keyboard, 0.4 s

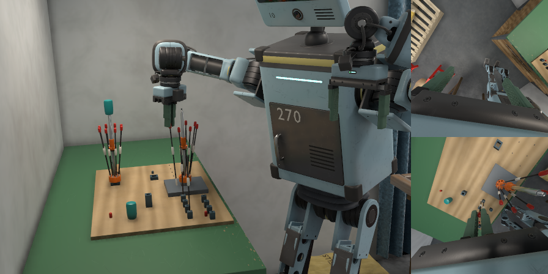R -130 350 1545, -7 100 0, 60 4 80, 8. L 326 247 1061, 0 100 0, -65 0 76, 110. Base. Camera 625, -1 25 97, 100 4 0

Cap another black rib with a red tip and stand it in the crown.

R> a8 r7 w97 k4 q16 x8
